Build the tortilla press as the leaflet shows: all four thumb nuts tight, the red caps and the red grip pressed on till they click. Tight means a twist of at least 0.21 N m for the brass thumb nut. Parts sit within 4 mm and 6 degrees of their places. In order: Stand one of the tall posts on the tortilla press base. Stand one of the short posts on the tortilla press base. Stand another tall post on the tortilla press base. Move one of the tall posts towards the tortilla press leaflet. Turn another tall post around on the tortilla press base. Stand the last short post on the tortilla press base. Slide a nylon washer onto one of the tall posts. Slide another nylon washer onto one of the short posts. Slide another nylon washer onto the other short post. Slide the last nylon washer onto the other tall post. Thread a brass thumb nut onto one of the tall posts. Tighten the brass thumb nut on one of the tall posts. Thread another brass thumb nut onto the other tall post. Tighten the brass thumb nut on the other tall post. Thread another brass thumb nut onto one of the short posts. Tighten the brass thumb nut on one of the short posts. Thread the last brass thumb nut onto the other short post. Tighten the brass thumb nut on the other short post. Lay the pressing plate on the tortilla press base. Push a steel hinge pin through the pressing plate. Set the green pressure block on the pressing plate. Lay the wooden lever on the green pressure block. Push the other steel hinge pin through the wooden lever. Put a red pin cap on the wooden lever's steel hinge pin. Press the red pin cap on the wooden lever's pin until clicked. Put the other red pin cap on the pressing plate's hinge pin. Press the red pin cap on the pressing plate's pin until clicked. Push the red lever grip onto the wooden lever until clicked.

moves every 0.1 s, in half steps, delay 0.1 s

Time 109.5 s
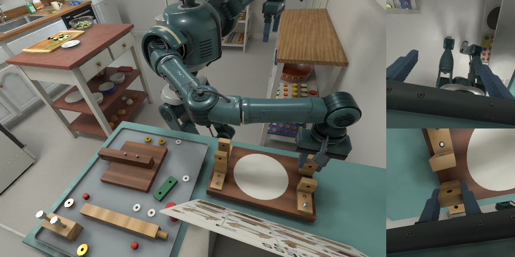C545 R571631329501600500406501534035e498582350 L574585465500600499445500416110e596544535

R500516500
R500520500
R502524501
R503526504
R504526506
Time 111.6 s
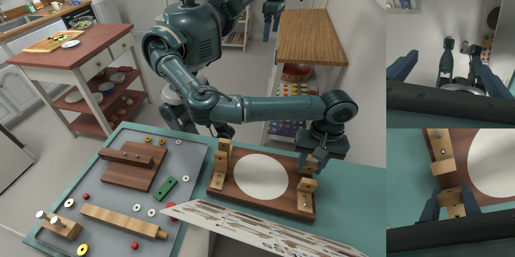C545 R570631328494598483406500534035e499580350 L574585465500600499445500416110e596544535

R499486502472498511500
R499492502478498509500
R499496502486498506500
R500498500
hold
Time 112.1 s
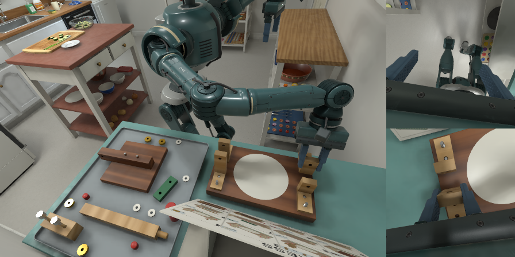C545 R570629328488593466405500532035e501579351 L574585465500600499445500416110e596544535

hold
R499500502500500500500
hold
hold
R501502498499500502500
R503504499498502504500
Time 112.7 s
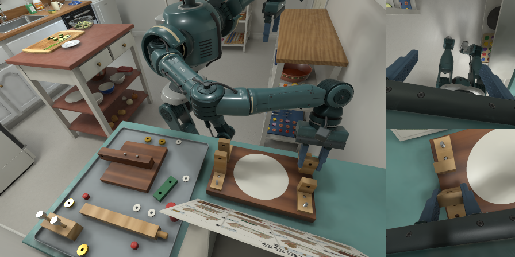C545 R570629328488593466405500532035e502579351 L574585465500600499445500416110e596544535

R504506502
R501510503
R500512500
R498512499
R500510500
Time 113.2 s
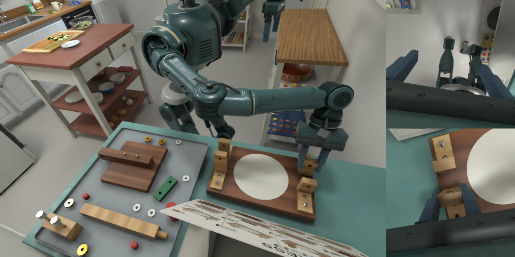C545 R570632328486593466406498533035e503580352 L574585465500600499445500416110e596544535

R500510500
R500510500
R500512500
R500512500
R500512500
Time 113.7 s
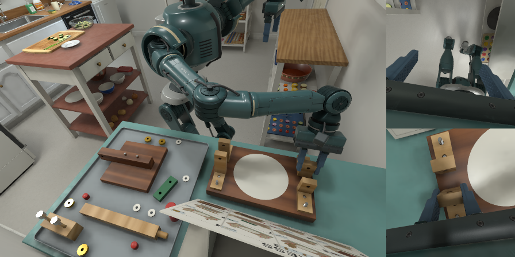C545 R570635328486593465406498533035e503581352 L574585465500600499445500416110e596544535

R500510500
R500510500
R500510500
R500512500
R500512500
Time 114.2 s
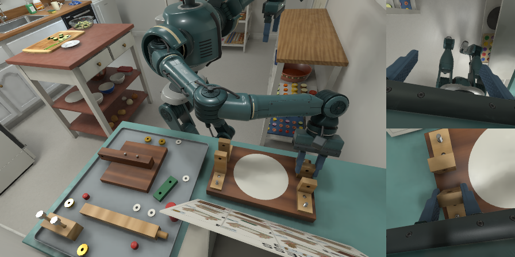C545 R570637328487593466406499533035e503582352 L574585465500600499445500416110e596544535

R500500500
hold
hold
hold
hold
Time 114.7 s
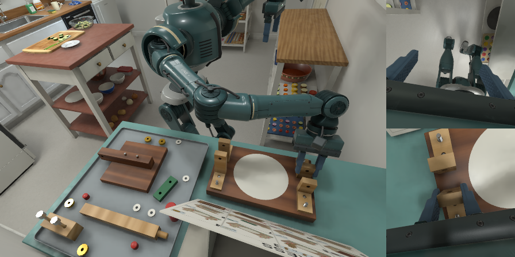C545 R570637328487593466406498533035e503582352 L574585465500600499445500416110e596544535

hold
R500500500500500500510
R500500500500500500508
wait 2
R501492503
R503470508
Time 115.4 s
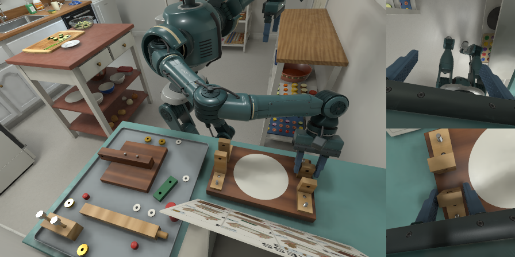C545 R570637328486593466406498533043e503582352 L574585465500600499445500416110e596544535

R505444513
R505422513
R495410511500502500500
R470418507503508499500
R442436505505514498500e447464476
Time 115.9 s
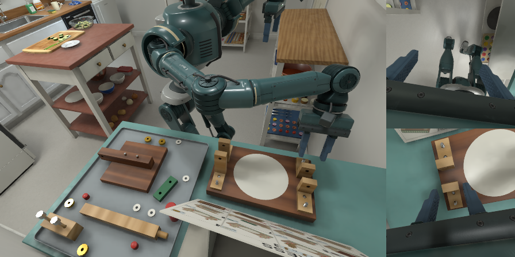C545 R568617331486593466406499535043e501573351 L574585465500600499445500416110e596544535

R419462507509518495500e422462468
R403484510511522496500e410464469
R396498511513524497500
R399502510512524495497
R399504510512524495500
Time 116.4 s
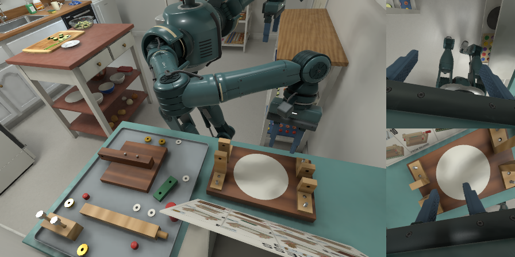C545 R543611333485596477415500553043e477567343 L574585465500600499445500416110e596544535

R399502510512526495500
R401502511510526494500
R402504510510524494500
R402504510510524494500
R402502510510524494500
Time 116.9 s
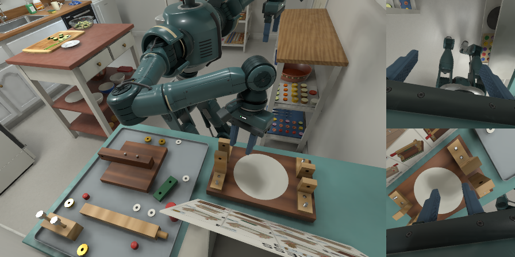C545 R516612336488599489429500571040e449571343 L574585465500600499445500416110e596544535

R402502510508524493500
R402502510508524493500
R402504510508524493500
R404510509506524492500
R410522507504522491500
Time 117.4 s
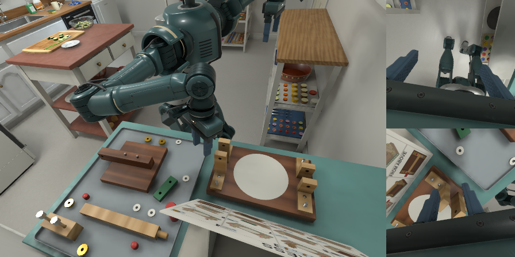C545 R489613338495600497447499585040e420574355 L574585465500600499445500416110e596544535

R421542506504518491497e421518566 Le500500500
R446568505504514496500e448516550
R472588502504508497500
R488598501
R496592500
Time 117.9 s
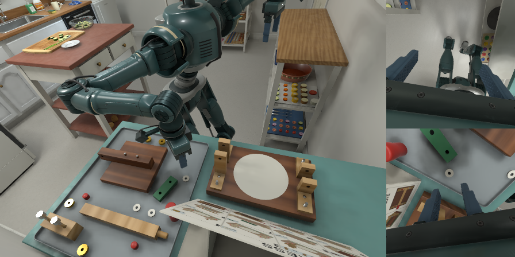C545 R476635339499600501456499590037e407576367 L574585465500600499445500416110e596544535

R500570500
R500544500
R500520500
R500506500
hold
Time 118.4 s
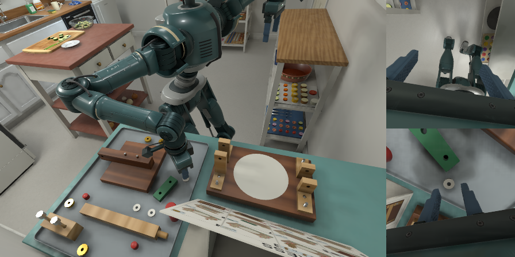C545 R476643339499600501456499590037e408576366 L574585465500600499445500416110e596544535

hold
R502512496497496501500
R503526495497492501500
R503538495
R500544496500496500500e508506493 Le500500500
R501536498
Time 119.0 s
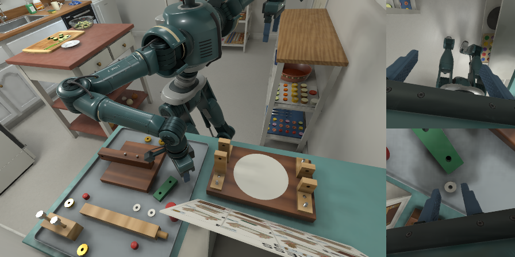C545 R476650338498600500452500588037e409576364 L574585465500600499445500416110e596544535

R500520500498500499500
R499508502
R500502500
hold
R500500500500500500463
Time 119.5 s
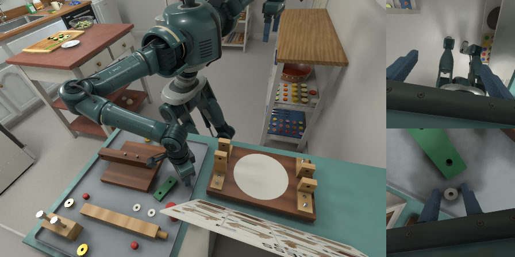C545 R476654338499600499452500588037e410576364 L574585465500600499445500416110e596544535

hold
hold
hold
hold
hold
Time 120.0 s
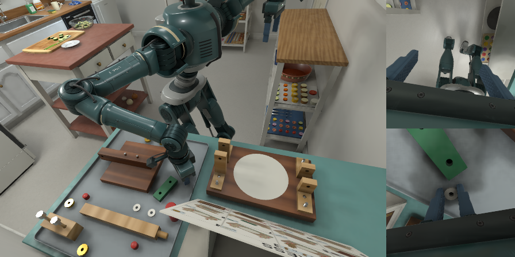C545 R476654338499600499452500588023e410576364 L574585465500600499445500416110e596544535

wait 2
R504478497
R512454495500498500500
R534448485500492500500
R558452473500486500500
R570454467500484500500
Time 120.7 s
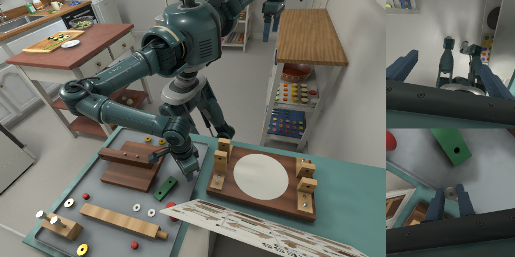C545 R483643335499600499447500585023e414576360 L574585465501600499445500416110e596544535

R572456466500484500500
R570458466500484500500
R568462466500484500500
R552486476500488500500
R529508486500494500500
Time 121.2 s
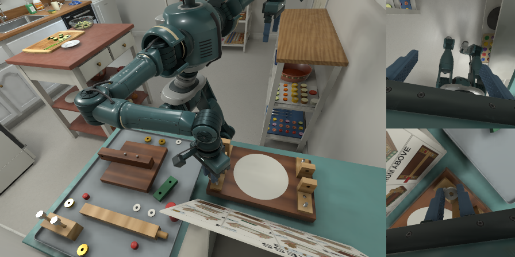C545 R501634326499600500436499577023e431575349 L574585465500600499445500416110e596544535

R512512495
R503504499498498499500
hold
hold
R500502500
R498506499
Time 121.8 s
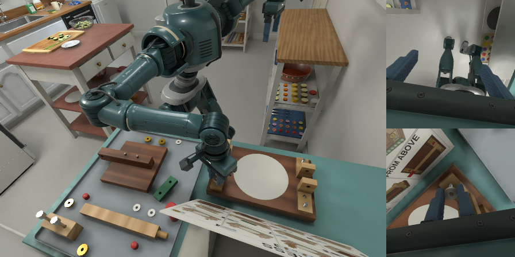C545 R503635326499600499434500575023e432575349 L574585465500600499445500416110e596544535

R498508499
R499510497
R499512497
R500512500
R499512502
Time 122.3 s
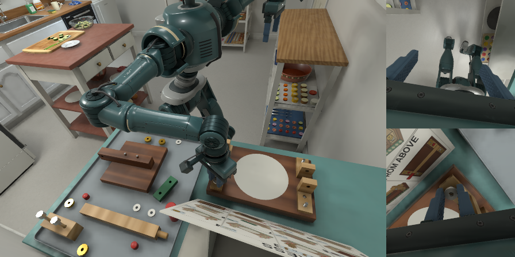C545 R503638325499600499434500576023e432576349 L574585465500600499445500416110e596544535

R500512500
R500512500
R500510500
R500510500
R500512500
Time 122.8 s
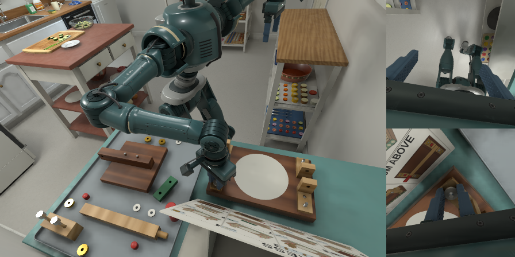C545 R503641325499600499434500575023e432576349 L574585465500600499445500416110e596544535

R500512500
R500500500
hold
hold
hold
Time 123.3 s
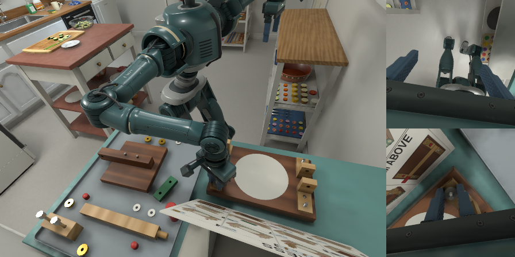C545 R503642326499600499434500575023e432576348 L574585465500600499445500416110e596544535

hold
hold
R500500500500500500510
R500500500500500500508
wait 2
R500498500
R495480502
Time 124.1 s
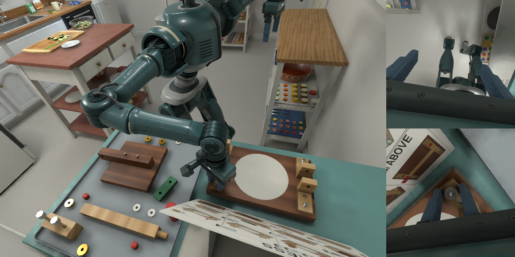C545 R503642326499600499434500575031e432576348 L574585465500600499445500416110e596544535

R487458505
R457462515500496500500
R424482523500490500503
R405500520500488500500
R401508511500488500504
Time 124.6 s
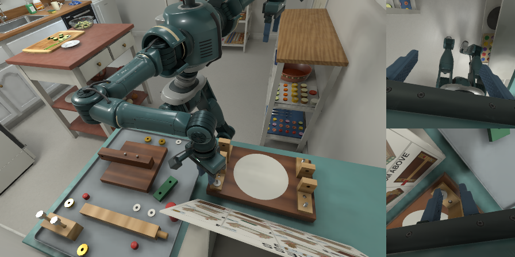C545 R490635329499600499431500572034e418575357 L574585465500600499445500416110e596544535

R402512496500486500500
R402512481500486500500e442500554
R407512463500486500500e458504544
R414512449500486500500e472502529
R424514438499488502500e488500510
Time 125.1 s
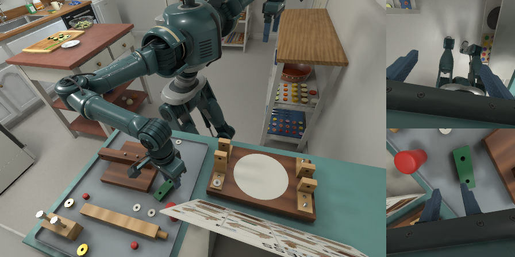C545 R464638324500600499422501563035e404575370 L574585465500600499445500416110e596544535

R432514429499490502503e502500496
R450520442499492502500e505500489
R470526465499494502500e505500489
R487520485e505500494
R498508495e502500496
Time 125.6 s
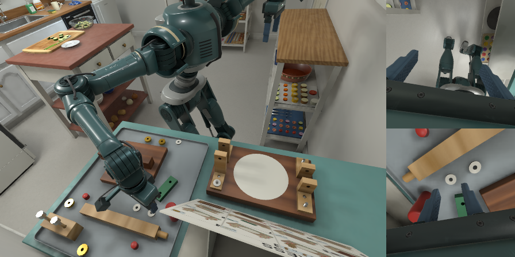C545 R450643310499600499417500556038e405575369 L574585465500600499445500416110e596544535

Re500500500
hold
hold
R499510502
R501522503
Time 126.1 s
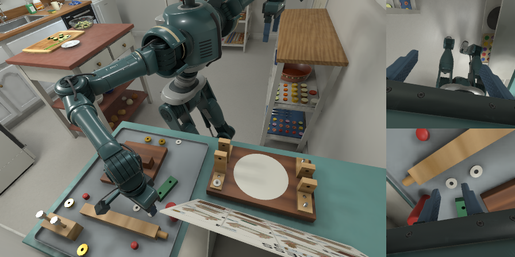C545 R450645310499600499417500556038e405575368 L574585465500600499445500416110e596544535

R501534503
R500542500
R500536500
R502522501
R502510501
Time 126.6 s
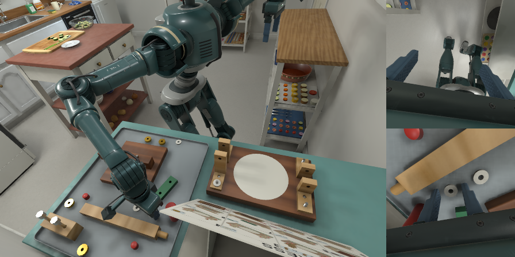C545 R450653310499600499417500556038e407575367 L574585465500600499445500416110e596544535

R500502500
hold
R500500500501500498462
hold
hold
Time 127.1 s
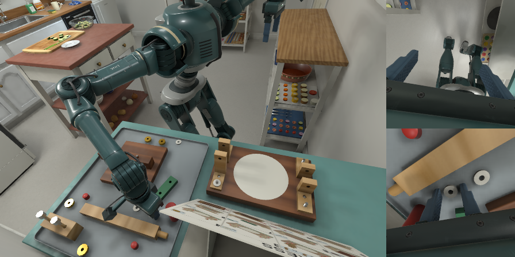C545 R450654310500600499417500556024e407575367 L574585465500600499445500416110e596544535

hold
hold
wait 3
R500474500
R500446500e488502512
R500422500e488504514
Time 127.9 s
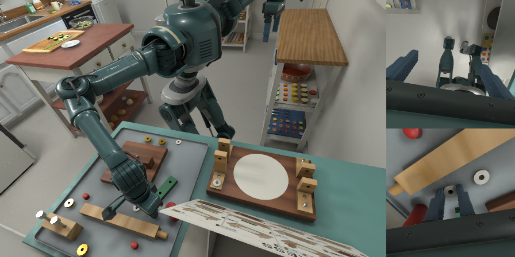C545 R450650310500600499417500556023e406575368 L574585465500600499445500416110e596544535

R504410502e491504509
R524414505
R549426509
R575450515
R591476518
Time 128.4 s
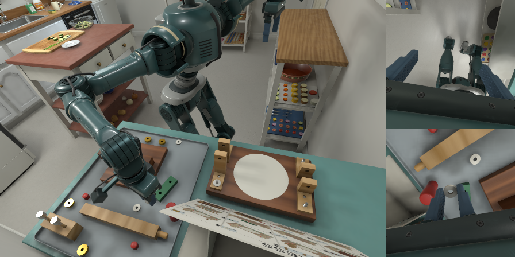C545 R458628311500600499418500557023e408575366 L574585465500600499445500416110e596544535

R597492516
R598498517
R598500517
R598500517500498500500
R599500515
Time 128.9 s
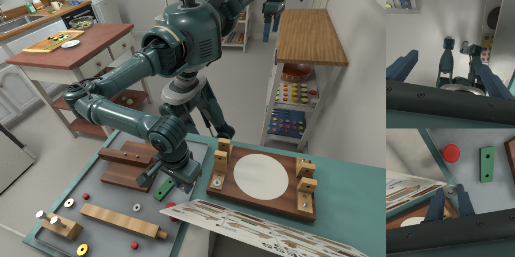C545 R485626316499600499417500556023e422575354 L574585465501600499445500416110e596544535

R599500511
R598500506
R598500499
R598500490e590494471 Le500500500
R599498484500500500500
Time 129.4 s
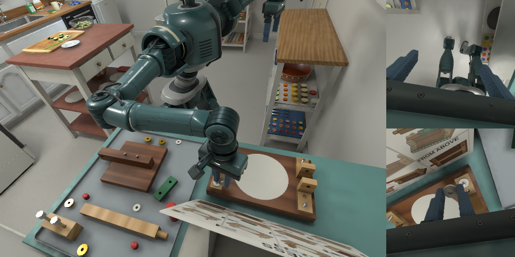C545 R512626318499600499417500556023e445575344 L574585465501600499445500416110e596544535

R597498479
R596500476
R596500473
R596500472
R596500472
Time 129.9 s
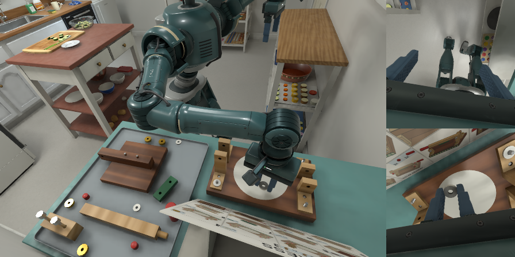C545 R539626312499600500417499556023e474574342 L574585465501600499445500416110e596544535

R594502473
R581514475
R569524478
R547534485
R521542493
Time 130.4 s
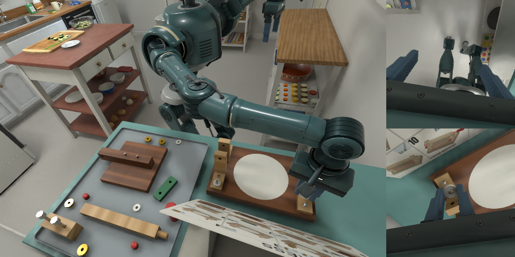C545 R561630307499600500417499556023e503576352 L574585465501600499445500416110e596544535

R503536495
hold
hold
hold
R500500500
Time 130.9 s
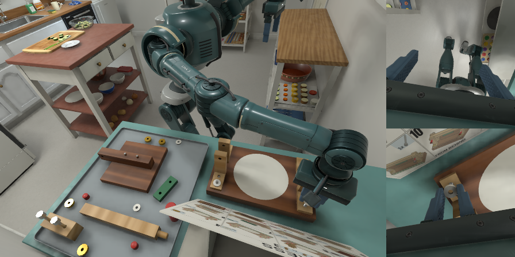C545 R563635306499600500417499556023e504578353 L574585465500600499445500416110e596544535

R500504500
R499508502498500499500
R499510502
R497510501501500498500
R499512502501500498500
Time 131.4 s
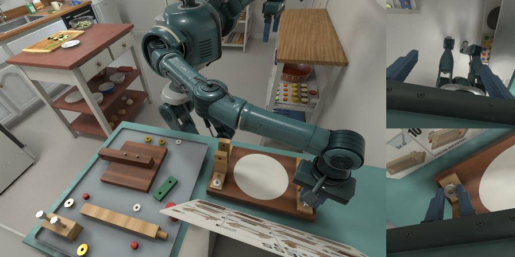C545 R562637306499600499417500556023e503579352 L574585465500600499445500416110e596544535

R500512500
R500512500
R500512500
R500510500
R500510500
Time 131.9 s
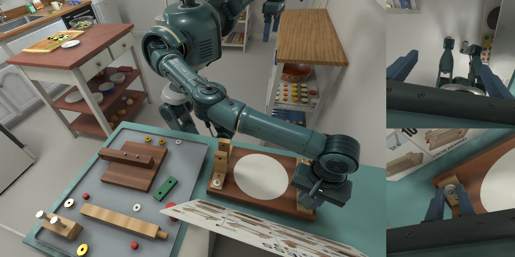C545 R562640306500600499417501556023e502580352 L574585465500600499445500416110e596544535

R500512500
R500512500
R500512500
R500510500
R500500500
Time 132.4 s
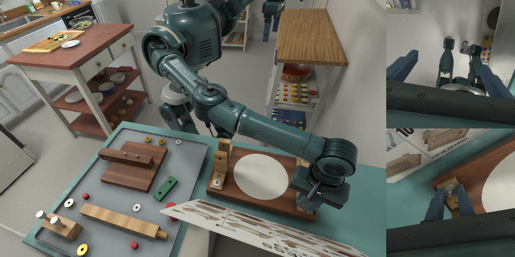C545 R562642306500600499417501556023e503581352 L574585465501600499445500416110e596544535

hold
hold
hold
hold
hold
R500500500500500500510
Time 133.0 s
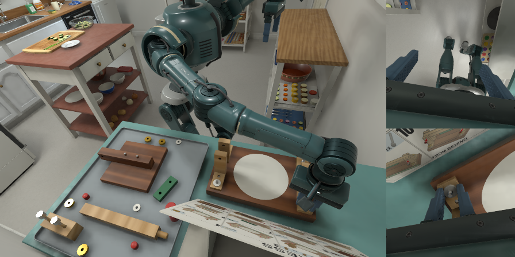C545 R562642307500600499417501556023e503581352 L574585465500600499445500416110e596544535

R500500500500500500508
hold
hold
R500498500
R500472500
R497444501
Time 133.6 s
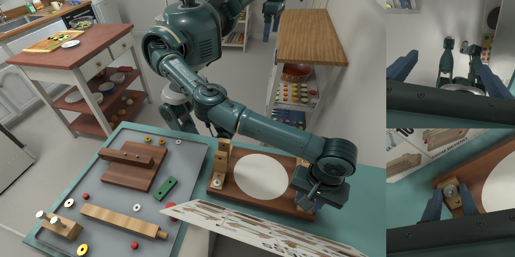C545 R562640306500600499417500556031e502580352 L574585465500600499445500416110e596544535

R475456510
R447486521
R421502528
R406504536502500501503
R398504539
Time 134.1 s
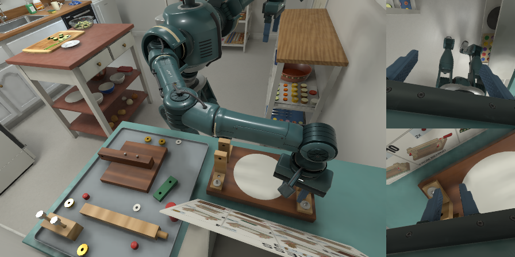C545 R547634312500600498417501556033e478578343 L574585465500600499445500416110e596544535

R397506536
R396506531
R396504527
R395502524
R395502519
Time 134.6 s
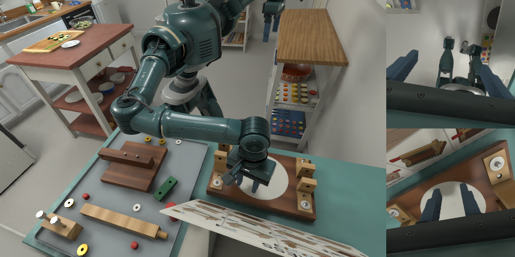C545 R519635320500600498417501556034e447577344 L574585465500600499445500416110e596544535

R395502515
R394502512
R393500510
R393500505502500501503
R394502499
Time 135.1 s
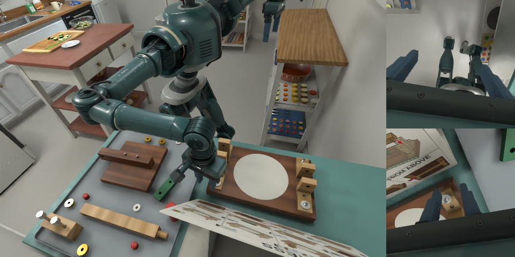C545 R489635323500600499417501556037e421575355 L574585465500600499445500416110e596544535

R395504495e430492552
R396504493e440498553
R395506491
R395510486
R398512481499502502500
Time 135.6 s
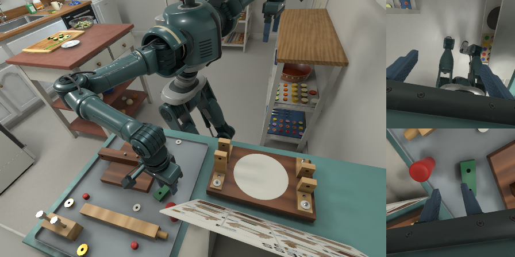C545 R460636320500600499417500556037e405572370 L574585465500600499445500416110e596544535

R400518477
R401524476
R422528482e484502523
R453530490
R480520495
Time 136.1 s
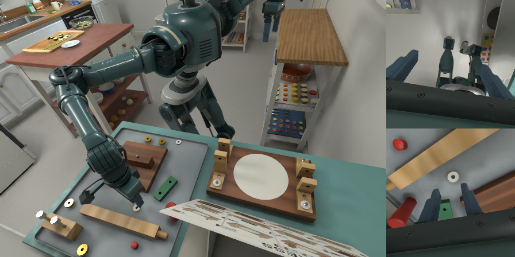C545 R438643315500600499417500556037e399572377 L574585465501600499445500416110e596544535

hold
R500500500
hold
hold
R500510500
R500522500
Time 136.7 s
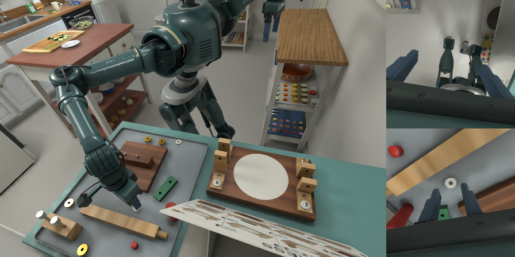C545 R437645315499600499417500556037e399571377 L574585465500600499445500416110e596544535

R502534501
R502540501
R500534500
R498522499
R500510500
